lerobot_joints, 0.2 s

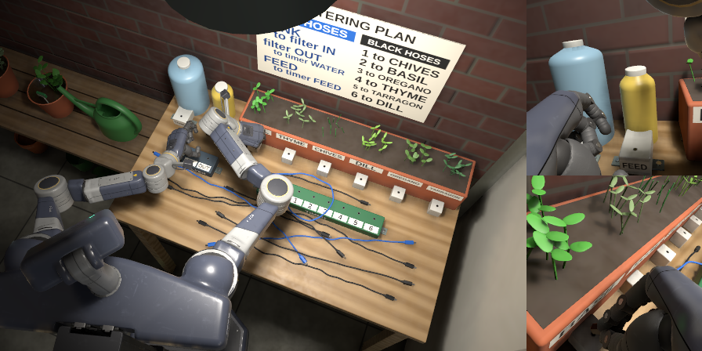R joints 22 78 -85 61 41 -98 128, 642 -237 942, 24 5 -97, 7 -100 -4, 0, tips 15 40 124, 24 48 125, 7 55 125, -10 41 61, -21 40 54. L joints 19 62 -92 90 -6 -58 112, 599 -63 971, 47 -48 -74, -88 -21 -42, 26, tips 16 -18 107, 17 -75 108, 6 -44 74, -10 -40 66, -21 -39 59. Torso joints 591. Base. Camera -160 -375 2372, 42 6 -91, 10 -100 -2
{"right_j1.pos": 21.8, "right_j2.pos": 78.3, "right_j3.pos": -85.2, "right_j4.pos": 60.9, "right_j5.pos": 41.4, "right_j6.pos": -98.5, "right_j7.pos": 127.7, "right_grip.pos": 0, "right_thumb_x.pos": 15.4, "right_thumb_y.pos": 39.6, "right_thumb_z.pos": 123.6, "right_index_x.pos": 23.6, "right_index_y.pos": 48.1, "right_index_z.pos": 125.1, "right_middle_x.pos": 6.6, "right_middle_y.pos": 55.3, "right_middle_z.pos": 124.7, "right_ring_x.pos": -9.9, "right_ring_y.pos": 41.5, "right_ring_z.pos": 60.6, "right_little_x.pos": -21.0, "right_little_y.pos": 40.0, "right_little_z.pos": 54.4, "left_j1.pos": 19.0, "left_j2.pos": 61.5, "left_j3.pos": -91.6, "left_j4.pos": 90.2, "left_j5.pos": -5.9, "left_j6.pos": -58.0, "left_j7.pos": 112.2, "left_grip.pos": 27, "left_thumb_x.pos": 16.4, "left_thumb_y.pos": -18.3, "left_thumb_z.pos": 106.7, "left_index_x.pos": 16.5, "left_index_y.pos": -74.7, "left_index_z.pos": 107.7, "left_middle_x.pos": 6.3, "left_middle_y.pos": -43.9, "left_middle_z.pos": 74.4, "left_ring_x.pos": -9.8, "left_ring_y.pos": -39.9, "left_ring_z.pos": 65.9, "left_little_x.pos": -21.4, "left_little_y.pos": -39.1, "left_little_z.pos": 59.5, "t1.pos": 590.9, "forward.pos": 0.0, "left.pos": 0.0, "turn_left.pos": 0.0}

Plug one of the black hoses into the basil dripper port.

{"right_j1.pos": 22.0, "right_j2.pos": 77.4, "right_j3.pos": -85.5, "right_j4.pos": 61.3, "right_j5.pos": 40.8, "right_j6.pos": -98.2, "right_j7.pos": 128.4, "right_grip.pos": 0, "right_thumb_x.pos": 15.3, "right_thumb_y.pos": 42.2, "right_thumb_z.pos": 122.8, "right_index_x.pos": 23.4, "right_index_y.pos": 47.4, "right_index_z.pos": 124.9, "right_middle_x.pos": 6.4, "right_middle_y.pos": 54.0, "right_middle_z.pos": 123.8, "right_ring_x.pos": -10.0, "right_ring_y.pos": 41.5, "right_ring_z.pos": 60.8, "right_little_x.pos": -21.3, "right_little_y.pos": 40.0, "right_little_z.pos": 54.0, "left_j1.pos": 19.0, "left_j2.pos": 61.5, "left_j3.pos": -91.6, "left_j4.pos": 90.1, "left_j5.pos": -5.9, "left_j6.pos": -58.0, "left_j7.pos": 112.2, "left_grip.pos": 27, "left_thumb_x.pos": 16.5, "left_thumb_y.pos": -18.3, "left_thumb_z.pos": 107.4, "left_index_x.pos": 16.2, "left_index_y.pos": -74.7, "left_index_z.pos": 107.4, "left_middle_x.pos": 6.3, "left_middle_y.pos": -43.7, "left_middle_z.pos": 75.1, "left_ring_x.pos": -9.9, "left_ring_y.pos": -40.0, "left_ring_z.pos": 66.0, "left_little_x.pos": -21.1, "left_little_y.pos": -39.1, "left_little_z.pos": 59.5, "t1.pos": 591.0, "forward.pos": 0.0, "left.pos": 0.0, "turn_left.pos": 0.0}
